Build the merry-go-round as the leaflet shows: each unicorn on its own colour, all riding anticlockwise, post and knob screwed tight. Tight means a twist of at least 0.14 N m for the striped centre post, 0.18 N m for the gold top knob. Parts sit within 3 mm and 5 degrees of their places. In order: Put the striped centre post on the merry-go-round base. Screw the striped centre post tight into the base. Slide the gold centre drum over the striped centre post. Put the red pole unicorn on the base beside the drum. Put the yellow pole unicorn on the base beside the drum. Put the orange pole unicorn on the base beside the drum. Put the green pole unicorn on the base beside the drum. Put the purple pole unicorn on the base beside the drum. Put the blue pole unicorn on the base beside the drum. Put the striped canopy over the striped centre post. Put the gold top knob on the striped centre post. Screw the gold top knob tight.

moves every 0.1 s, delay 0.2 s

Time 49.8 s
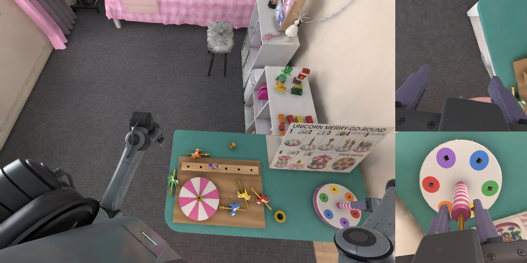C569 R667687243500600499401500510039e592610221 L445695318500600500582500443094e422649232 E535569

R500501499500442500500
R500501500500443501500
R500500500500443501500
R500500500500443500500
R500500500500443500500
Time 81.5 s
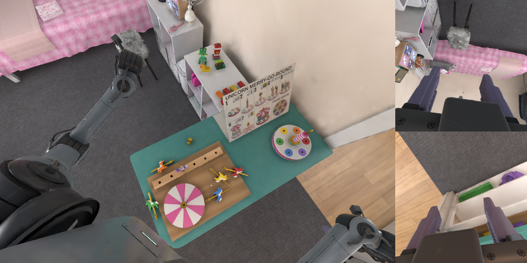C569 R636694225511599505403512477070e558647187 L425644392469569565409500458065e391632287 E535569

R451503530500485497500
R451503530499485497500
R451503529499484498500
R452502530498484499500
R452502531497484500500
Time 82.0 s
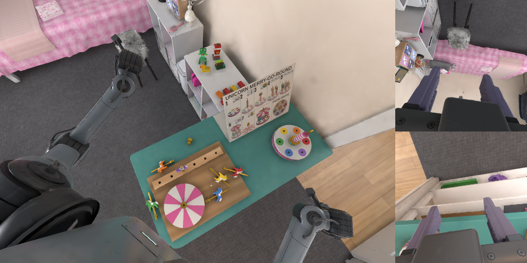C569 R609696241515599508415517450070e546650178 L425644392469569565409500458065e391631287 E535569

R452502531497484501500
R452501531497484501500
R452501531497484501500
R453501531496484502500
R452501532496484502500
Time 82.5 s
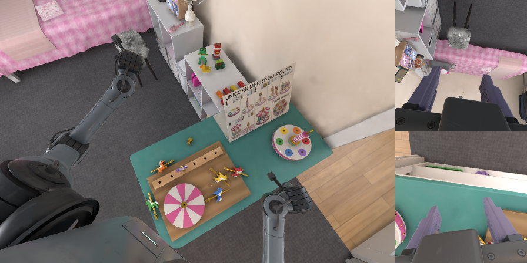C569 R579697260512599505437512423070e552649177 L425644392469569565409500457065e391631287 E535569

R452501532497484501500
R452501531497484501500
R454501530497485502500
R458501528498486502500
R468500521499489502500
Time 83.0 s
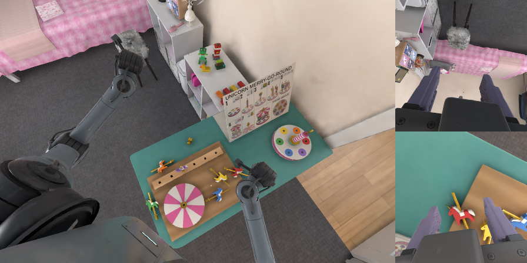C569 R553698276509600502462505408070e552648190 L425644392469569566409500457065e391631287 E535569

R480500513499493501500
R492500506
R498500502
hold
hold
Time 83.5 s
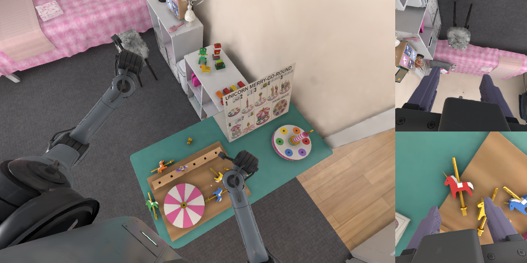C569 R545698281508600501470503405070e548648197 L425644392469569566409500458065e391631287 E535569

R501504500500500500495
R501511500499499501500
R501520499498499501500
R500526498497500501500
R501528498
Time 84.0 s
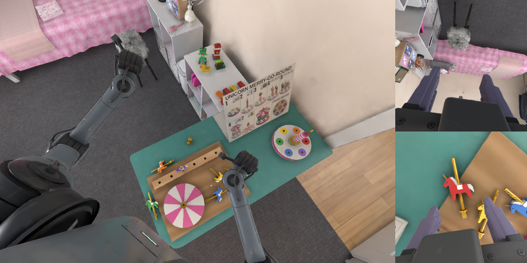C569 R545703281507600500471502404065e543649197 L425644392469569566409500458065e391631287 E535569

R502525499499500500500
R501521499
R501515499
R501510499
R501506500
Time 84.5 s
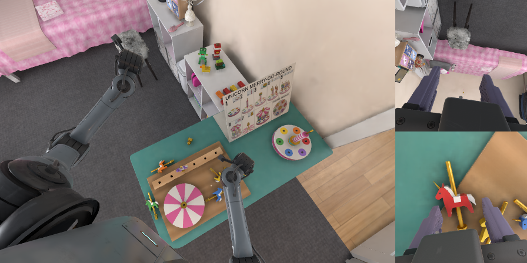C569 R546715280506600497471499404065e534649198 L425644392469569566409500458065e391631287 E535569

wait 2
R500500500500500500460
R500500500500500500460
R500500500500500500460
hold
R500500500500500500460
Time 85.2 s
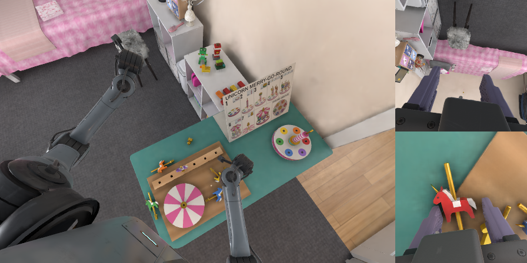C569 R546717280506600497471499404062e533649198 L425644392469569566409500458065e391632287 E535569

R500500500500500500460
R500500500500500500490
R500500500500500500490
R500500500500500500490
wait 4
R500495500 L507501494500499497475
R500489501 L516503487500498493500
R501481502501498499500 L528507477500497487500
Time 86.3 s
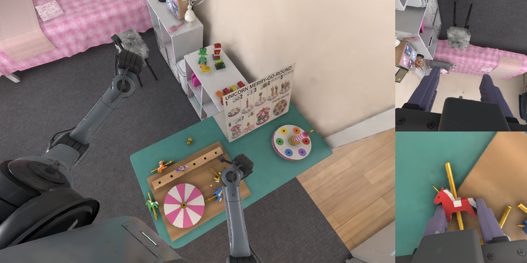C569 R546717280506600497471499404048e533649198 L425644392469569565410501457065e391632287 E535569

R501476504503495499500 L538509468499496482500
R499478509508489498500 L545510463498494480500
R497483514514482496500 L547511461497493480500
R495487517517478494500 L546510461497493480500e512510488
R495488519519476492500 L547510460496493479500e513510488
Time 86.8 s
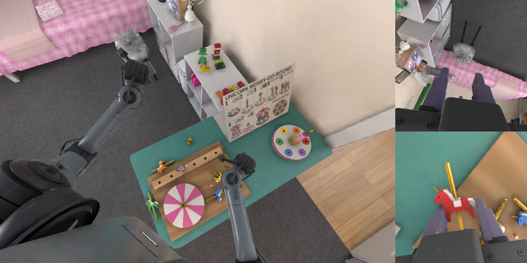C569 R546706284508599507483509402048e537650193 L444648377486577563417526450040e397639279 E535569

R495488521520475490500e465501474 L548509460494493479500
R495488521520476488500e470500474 L547507460493493480500
R495488520520477486500 L547504460491492481500
R495487520520477484500 L547502459488492482500
R494486519520479482500 L547500459486491483500
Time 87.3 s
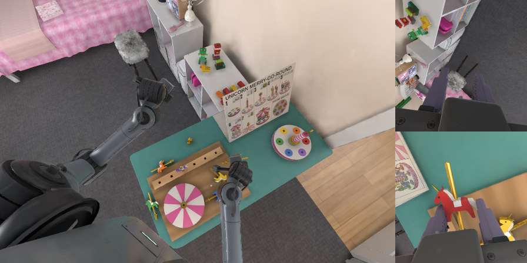C569 R543700294513588546531540414048e523651179 L470652355509583554440548436040e405644274 E535569

R493485519520480481500 L547498458484491484500
R492485519519481480500 L547497457483491484500e531507496
R491485518519483478500 L547498457483491485500
R489484516519485477500 L545497459483491487500
R487483515519487476500 L541497462484492488500
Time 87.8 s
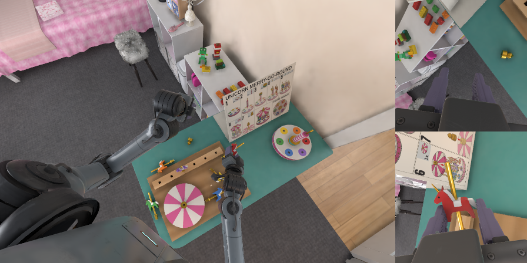C569 R540692305516559579574546451048e531651171 L496652331529590533469542415040e421648271 E535569

R487482515519489475500 L531498472488494491500
R487483514519491475500 L519499482492496495500
R486483514519493474500 L509499492496498497500
R486482513519495474500
R486481513519497474500 L500500500
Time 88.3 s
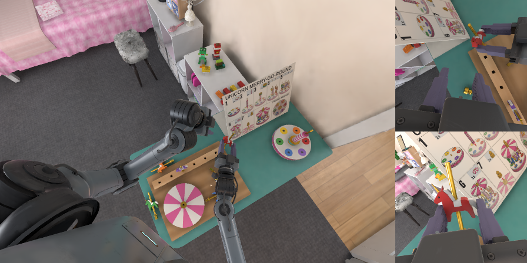C569 R532681313515515598598512483048e537651174 L513651316542589517486525404040e432650266 E535569

R486481512519499474500
R486483511519501474500
R487484510518503477500
R490488508513503483500
R494492505508502489500
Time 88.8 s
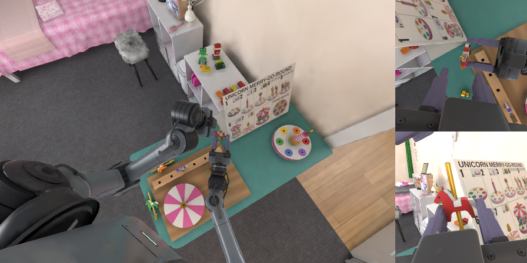C569 R525673319512477597595473482048e534651188 L513651316542589517486525404040e432650266 E535569

R497496501504501495500
R499499500
hold
hold
hold
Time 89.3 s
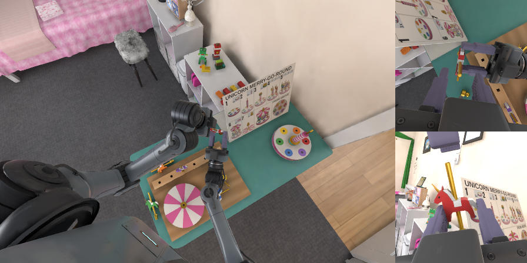C569 R522670321510465593590463476048e532650192 L513651316542589517486525404040e432650266 E535569

B500500497
B500500491
B500500484
B500500477
B500500470
B500500464
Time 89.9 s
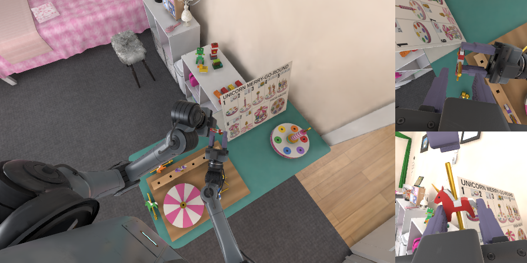C569 R522670321510465593590463476048e532650192 L513651316542589517486525404040e433650266 E535569

B500500458
B500500452
B500500446
B500500441
B500500437
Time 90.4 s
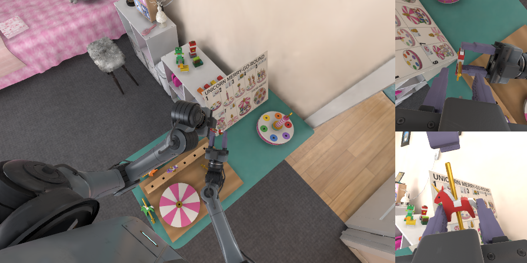C569 R522670321510465593590463476048e532650191 L513651316542589517486525404040e433650267 E535569

B500500433
B500500429
B500500426
B500500423
B500500420
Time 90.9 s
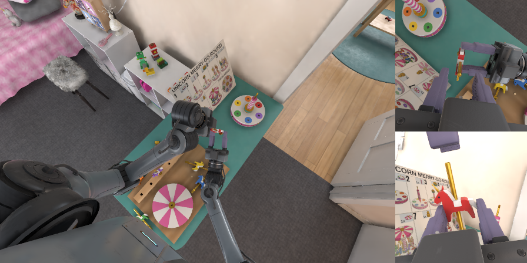C569 R522670321510465593590463476048e533650192 L513651316542589517486525404040e432650266 E535569

B500500418
B500500417
B500500417
B500500417
B500500417
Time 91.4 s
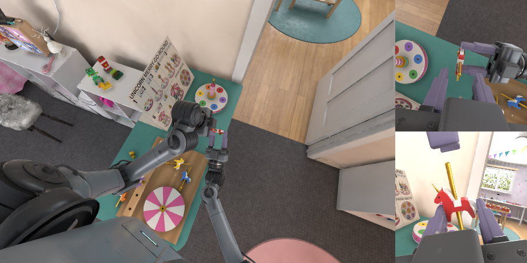C569 R523670321510465593590463476048e533650192 L513651316542589517486525404040e432650266 E535569

B500500418
B500500419
B500500422
B500500425
B500500428
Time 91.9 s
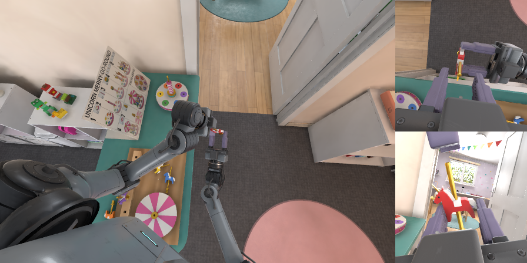C569 R523670321510465593590463476048e533650192 L513651316542589517486525404040e432650266 E535569

B500500431
B500500436
B500500441
R500500500 B500500445
B500500450
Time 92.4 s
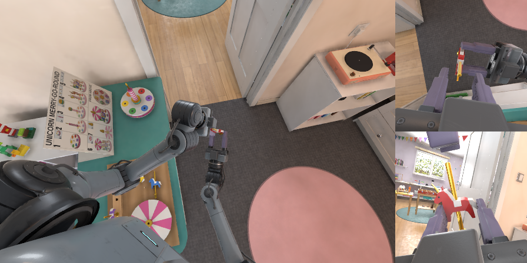C569 R523670321510465593590463476048e532650191 L513651316542589517486525404040e433650267 E535569

B500500456
B500500463
B500500469
B500500475
B500500481
